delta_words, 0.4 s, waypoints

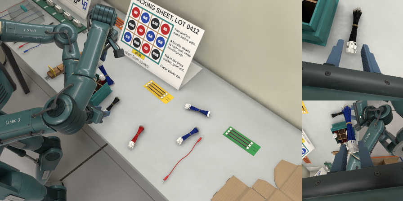R -175 749 764, -21 97 15, -57 1 -82, 24. L -207 1097 809, 39 70 59, 84 0 -54, 38. Base. Camera 1132, 0 78 62, 100 0 0

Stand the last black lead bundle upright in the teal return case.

R right 0 tipaway 0 close 10 L down 12 tipaway 0 B500500500
